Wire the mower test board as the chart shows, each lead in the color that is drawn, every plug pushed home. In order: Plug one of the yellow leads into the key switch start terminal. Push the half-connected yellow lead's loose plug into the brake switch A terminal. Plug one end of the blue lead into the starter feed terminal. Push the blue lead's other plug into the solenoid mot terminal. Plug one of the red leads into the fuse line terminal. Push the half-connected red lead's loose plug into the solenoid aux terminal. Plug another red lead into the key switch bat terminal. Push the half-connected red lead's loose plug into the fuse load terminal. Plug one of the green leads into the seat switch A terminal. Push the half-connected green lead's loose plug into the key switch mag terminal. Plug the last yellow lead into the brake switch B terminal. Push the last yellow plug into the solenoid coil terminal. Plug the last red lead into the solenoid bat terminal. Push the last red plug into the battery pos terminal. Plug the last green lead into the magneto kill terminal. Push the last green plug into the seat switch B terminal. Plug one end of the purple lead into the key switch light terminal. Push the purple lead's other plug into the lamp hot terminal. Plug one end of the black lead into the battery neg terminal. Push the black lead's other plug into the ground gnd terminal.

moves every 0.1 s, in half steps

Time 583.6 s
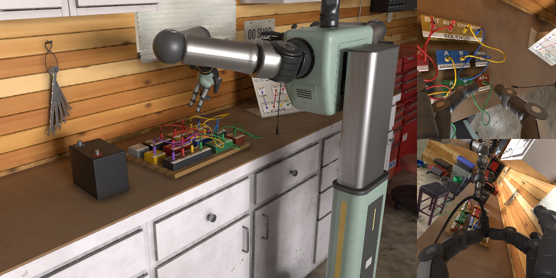C519 R572566748427517433437444554005t500487628i523578645m500510630r477578645e683547728 L499601672514579560571450549024t500521645i523402633m500480647r477397629e468538557

R501556530506504493500
R489562509506504493500 L499498498
R481568497508504493500 L499496507
R477570492508506493500 L499494518
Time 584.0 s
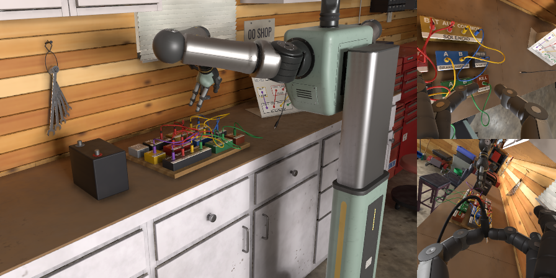C519 R570582752426524437436445553005t500487628i523578645m500510630r477578645e679546731 L499600674514579560571450549024t500521645i523402633m500480647r477397629e468538558

R477570490505506491500 L498492538501498502500
R477570490505506491500 L497490555502498504500
R477570492506506493500 L496486569502498506500
R473568492508506493500 L497484577504498505500
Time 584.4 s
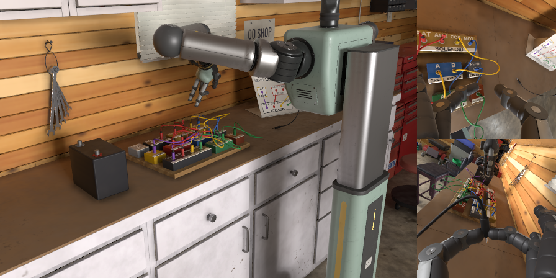C519 R565598751425531441435447554005t500487628i523578645m500510630r477578645e676549733 L498598687511578561572451549024t500521645i523402633m500480647r477397629e467536569

R458562493508506493500 L499486582504498505500
R440552496506504493500 L501488582504498505500
R416544500506504493500 L502488584502496506500e515480585
R396536504507506495500 L502488584502496506500
